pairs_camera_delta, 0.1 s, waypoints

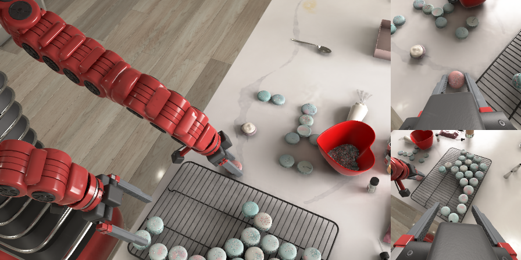R -105 181 937, 61 45 65, -5 84 -53, 80. L 99 89 1187, 49 42 76, 33 72 -61, 42. Camera 988, -3 -64 -77

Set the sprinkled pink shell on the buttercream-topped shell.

R: position x=+0 y=+1 z=+0 rotation rx=-0.1 ry=+0.0 rz=+0.0 | L: position x=+6 y=-31 z=-13 rotation rx=+0.2 ry=+5.0 rz=+6.0 grip=-3
